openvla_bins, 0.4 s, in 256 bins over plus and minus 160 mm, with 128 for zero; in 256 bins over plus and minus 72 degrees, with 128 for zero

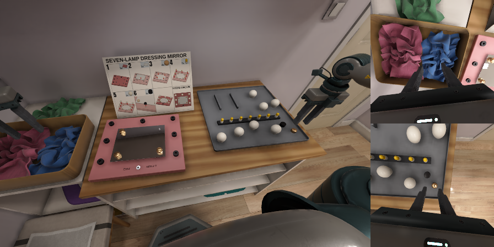R 529 -11 649, 0 66 75, 100 -3 3, 38. L -571 30 517, 0 65 76, 90 -33 29, 60. Base. Head -19 49. Camera 568, 0 -65 -76

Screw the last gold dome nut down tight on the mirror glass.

132 132 135 128 128 128 75 128 128 128 128 128 128 119 128 128 128 128 128
